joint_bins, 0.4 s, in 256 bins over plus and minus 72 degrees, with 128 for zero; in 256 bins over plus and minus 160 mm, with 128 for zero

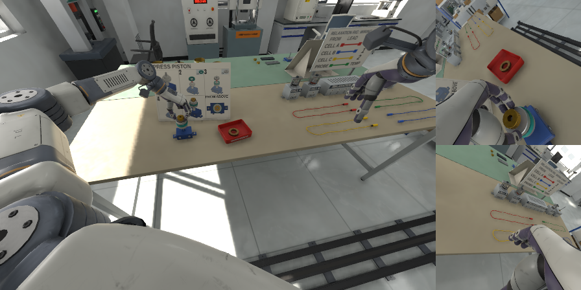R joints 87 41 -57 101 -117 99 -131, 593 -195 1138, 0 0 -100, 100 0 0, 96, tips 15 -12 123, 21 106 124, 4 106 125, -13 107 122, -28 104 102. L joints 90 67 -95 76 123 -67 -63, 570 402 943, -1 2 -100, -44 90 2, 36, tips 15 -21 124, 24 -73 125, 6 -73 126, -10 -41 66, -22 -40 59. Torso joints 665. Head 22 49. Camera 122 30 1373, 61 25 -75, 37 -93 0

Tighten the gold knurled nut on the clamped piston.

128 128 128 128 128 128 128 255 128 128 128 128 128 128 128 128 128 128 128 128 128 128 128 136 139 119 158 76 154 223 96 128 128 128 128 128 128 128 128 128 128 128 128 129 129 128 128 128 128
